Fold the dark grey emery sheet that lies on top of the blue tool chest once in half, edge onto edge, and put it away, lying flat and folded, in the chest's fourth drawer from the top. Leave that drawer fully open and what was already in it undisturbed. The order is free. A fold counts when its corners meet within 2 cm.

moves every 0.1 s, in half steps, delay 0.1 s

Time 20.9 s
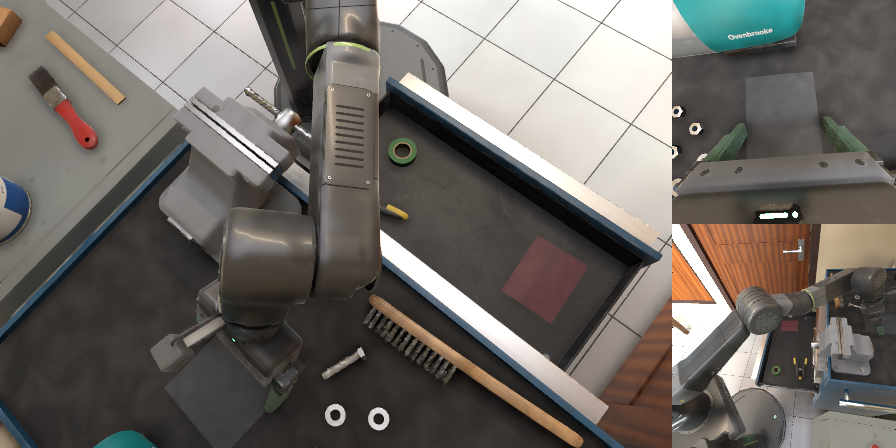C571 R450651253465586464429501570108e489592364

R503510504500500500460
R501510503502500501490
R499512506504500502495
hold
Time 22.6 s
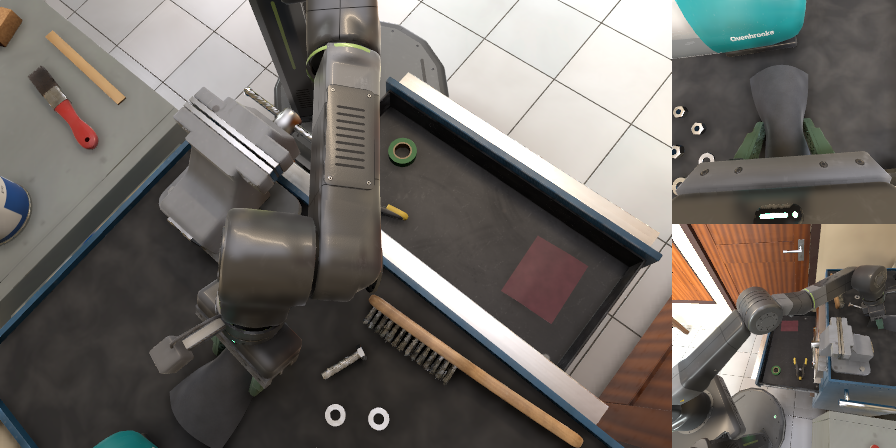C571 R450651253465587464429500570046e489593364

R502502505500502500490
R502500505500502500490
R502502505502500501490
R503502504502498501490
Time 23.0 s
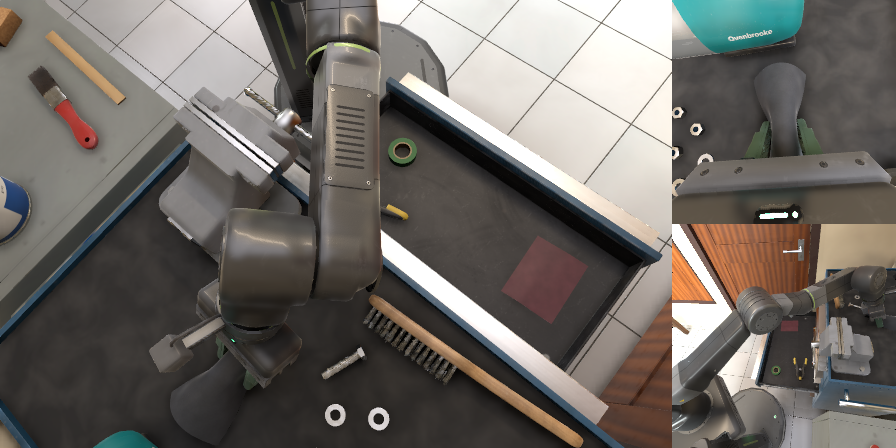C571 R450651253465587464429500570028e489593364

R503500504500500500490
R501502503500500500490
R501502503502500501490
R502500505502500501491
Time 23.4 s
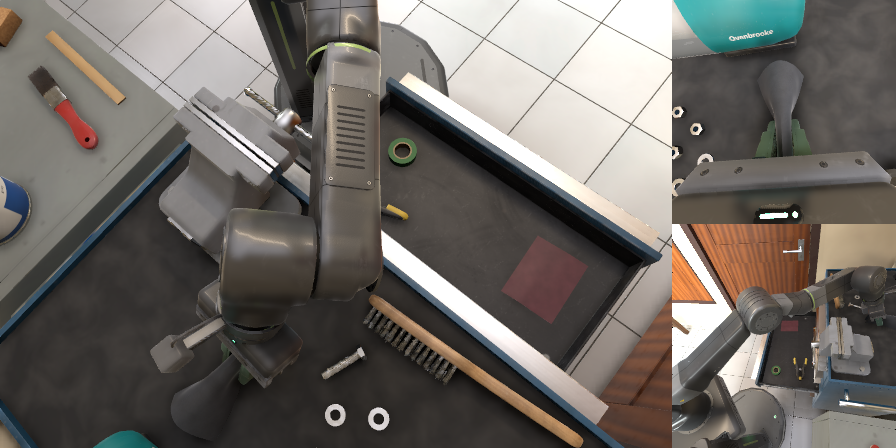C571 R450651253465586464429500570011e489593364

R502500505501500498494
R503498504501500498495
R501498503500500500500
hold
